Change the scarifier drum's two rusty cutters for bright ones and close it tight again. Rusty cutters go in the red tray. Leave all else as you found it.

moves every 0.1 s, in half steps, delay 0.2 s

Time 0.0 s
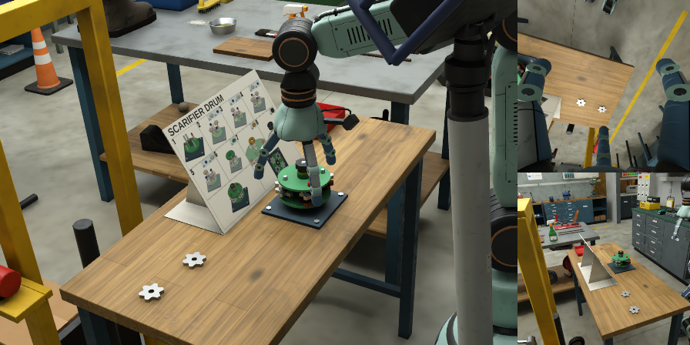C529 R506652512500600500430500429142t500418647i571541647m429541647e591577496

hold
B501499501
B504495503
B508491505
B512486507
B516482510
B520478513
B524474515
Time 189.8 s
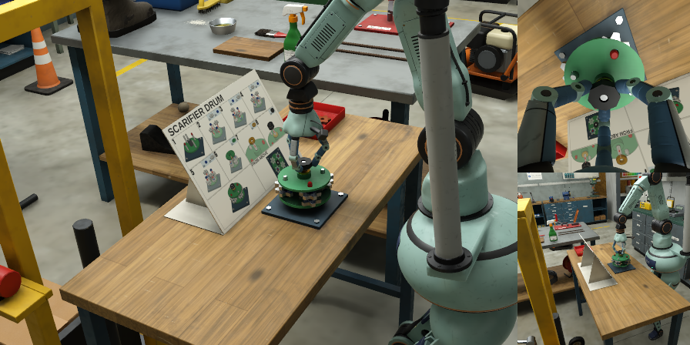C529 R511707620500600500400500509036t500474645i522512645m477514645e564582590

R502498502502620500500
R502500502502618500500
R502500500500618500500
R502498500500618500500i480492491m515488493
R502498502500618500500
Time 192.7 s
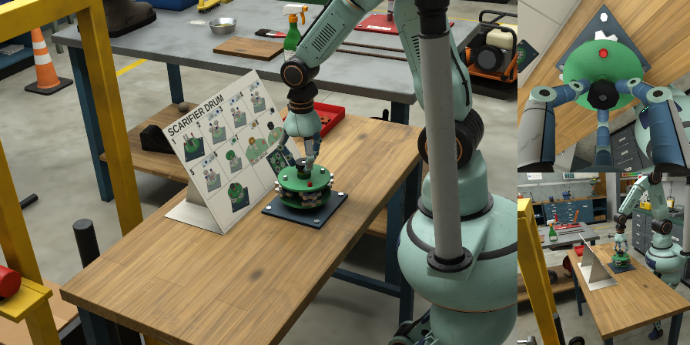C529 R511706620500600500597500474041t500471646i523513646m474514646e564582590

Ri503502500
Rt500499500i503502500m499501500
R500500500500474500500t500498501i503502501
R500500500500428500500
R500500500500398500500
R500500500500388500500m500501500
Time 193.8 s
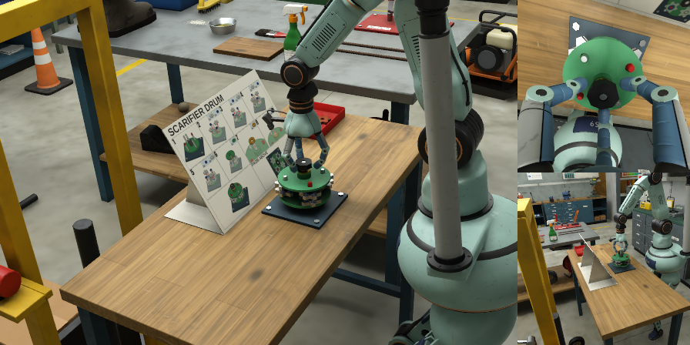C529 R511706620500600501560500580050t500466647i529517647m471517646e565582590

R502500500500386498500
R502500500500388498500
R500500500498384500500
R498500500498386500500
R500500500500388500500
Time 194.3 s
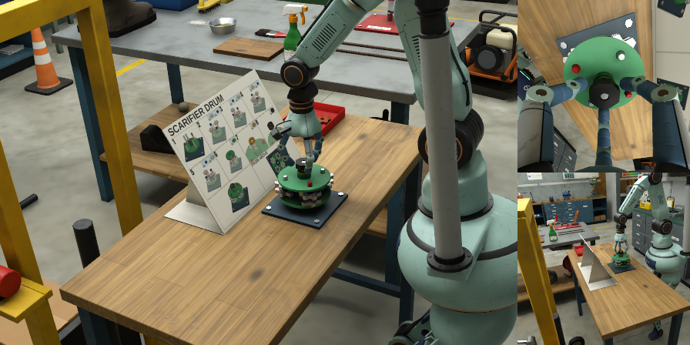C529 R511706620500600501458499591050t500466647i529517647m471517646e565582590

R500500500500386500500
R500500500500386500500
R500500500500386500500
R500500500500388500500
R500500500500386500500
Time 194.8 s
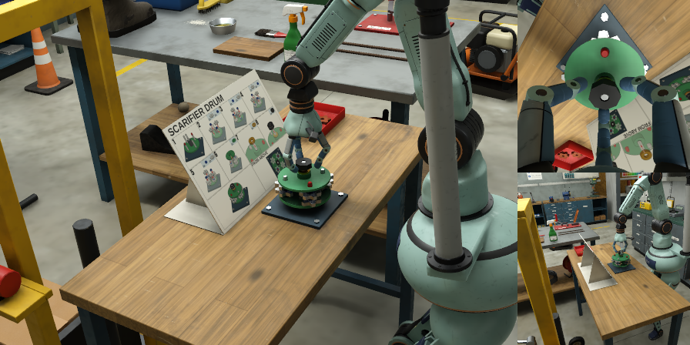C529 R511706620500600500400500507050t500466647i529517647m471517646e565582590

R500500500500386500500
R500500500500386500500
R500500500500384500500
R500500500500384500500
R500500500500388500500
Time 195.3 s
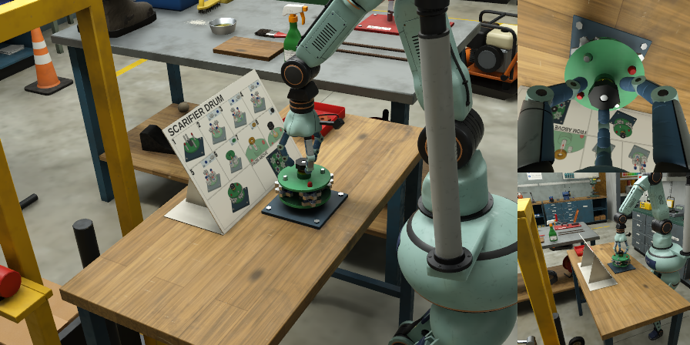C529 R511706620500600500446500416050t500466647i529517647m471517646e565582590

R500500500500412500500
R500500500500458500500
R500500500500488500500
hold
hold
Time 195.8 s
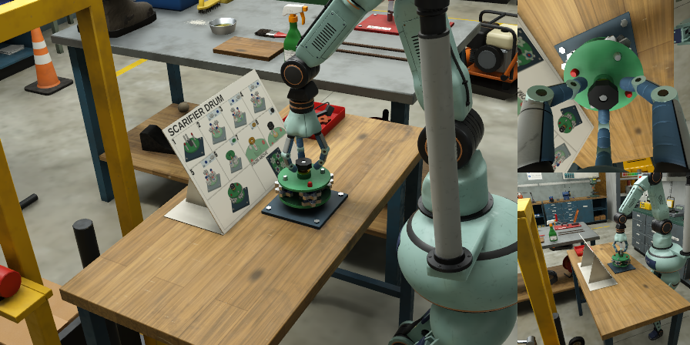C529 R511706620500600500515500401050t500466647i529517647m471517646e565582590

Rt500512500i490494500m509494500
Rt500508498i490494497m509495498
Rt500504500i496498500m503498500
Rt500504498i495497498m504498498
Rt500517494i481489491m519489491
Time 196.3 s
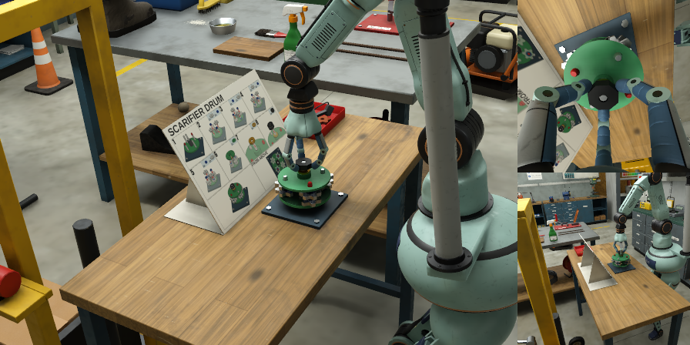C529 R511706620500600500516500401037t500474646i523513646m476514646e565582590

Rt500528486i468481479m532481480
Rt500532483i463479473m537478474
Ri464480474
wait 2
R500498500500526500500
R500498500502572500500
R500498498502604500500
R500498500500614500500
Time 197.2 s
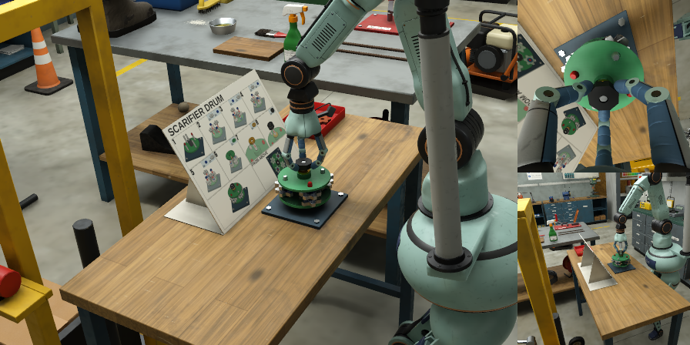C529 R511707620500600501491500400034t500476646i522512646m478514646e565582590

R498498500500616500500
R498498500500616500500
R500498500500618500500i463482474m535477474
R500498502500616500500
R500500502500616500500
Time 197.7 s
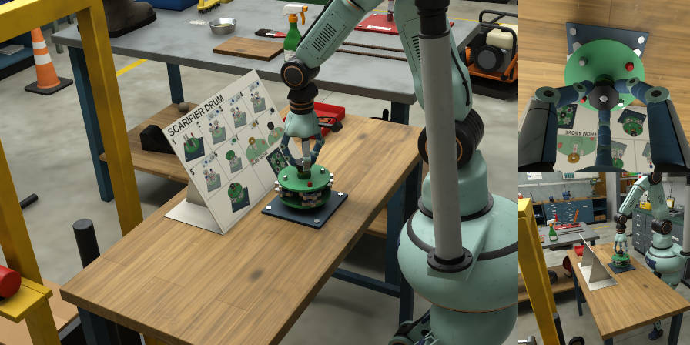C529 R511707619500600500408500461034t500476646i522512646m478514646e565582590

R500500502500614500500
R501498504500616500500
R501498504500618500500
R503500504500616500500
R503500504500616500500
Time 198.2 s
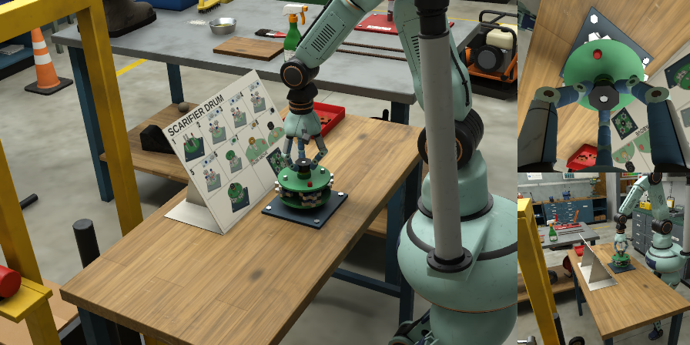C529 R511707619500600500416500554034t500476646i522512646m478514646e564582590

R503500504500604500500i462483474m534476474
R505500503500578500500
R504498501500564500500
R504498501500560498500
R504500501500558498500
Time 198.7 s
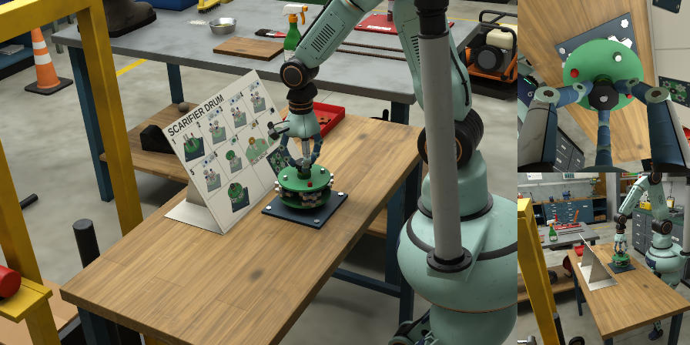C529 R510707619499600500497500600034t500476646i521512646m477513646e564582590

R504498501500556500500
R506498501500556500500
R506498501500558500500
R506498499500546500500
hold
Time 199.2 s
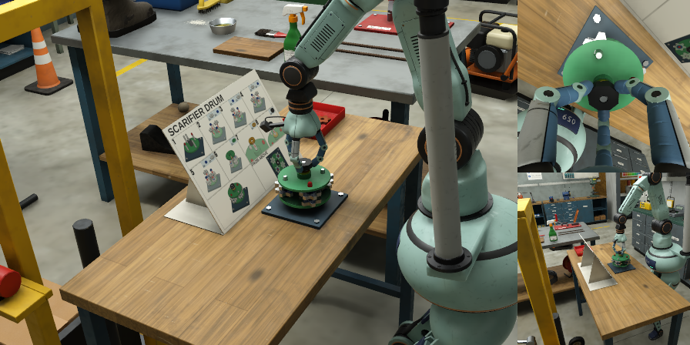C529 R510707620500600500549500587034t500476646i521512646m477513646e564582590

hold
R506498499500500498500
hold
hold
R506498499500512500500
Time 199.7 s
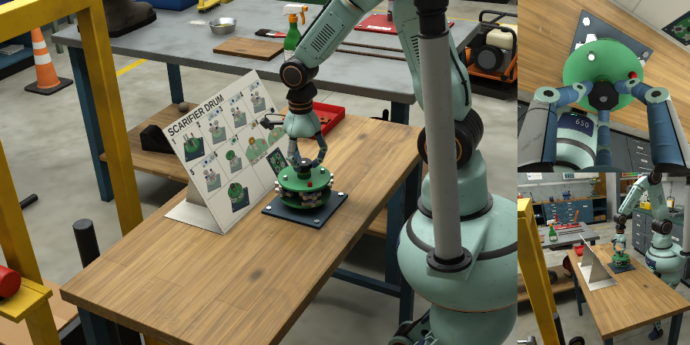C529 R510707620500600500558500582034t500476646i521512646m477513646e564582590

R506498499500526500500
R506498499500532500500
R506498499500530498500
R506498499500518498500
hold
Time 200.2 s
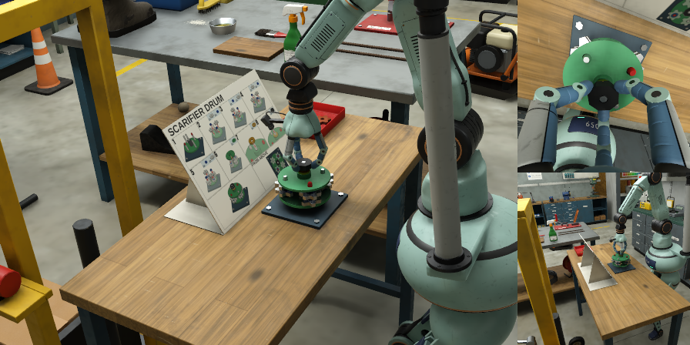C529 R511707620500600500574500568034t500475646i521512646m477513646e564582590

hold
R506498499500512500500
R506498499500526500500i463484475
R506498499500532500500
R504498497500530498500
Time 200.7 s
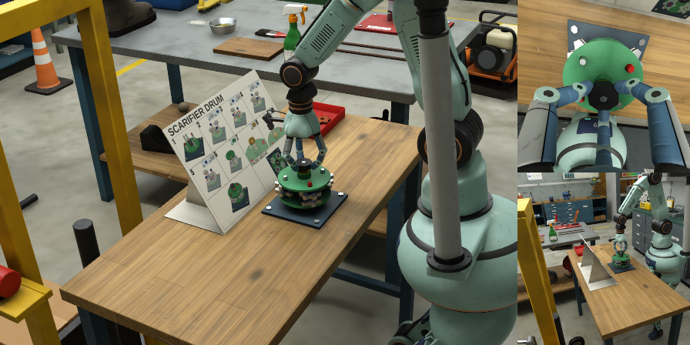C529 R511707620499600500582500558034t500475646i521512646m477513646e564582590

R504498497500518498500
R506498497500506500500
hold
hold
R504498497500512498500
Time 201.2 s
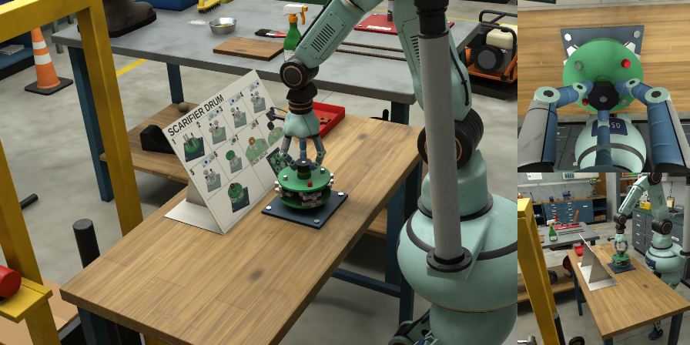C529 R511707620499600500589500545034t500476646i521513646m477513646e564582590

R504498497500526498500
R506498497500532500500
R506498497500530500500
R504498497500518500500
hold
